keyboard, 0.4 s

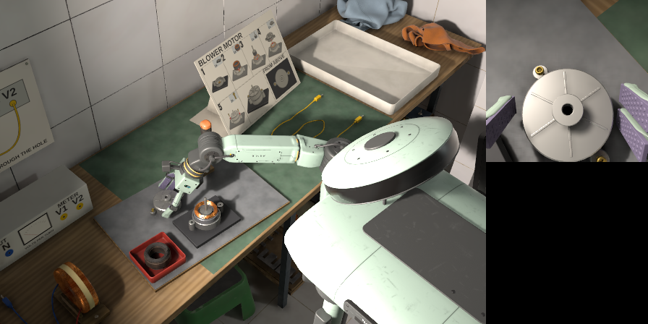R -228 1262 1132, -57 82 -5, -9 0 100, 99. Base. Camera 2148, 0 70 72, 100 0 0

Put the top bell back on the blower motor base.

> x31
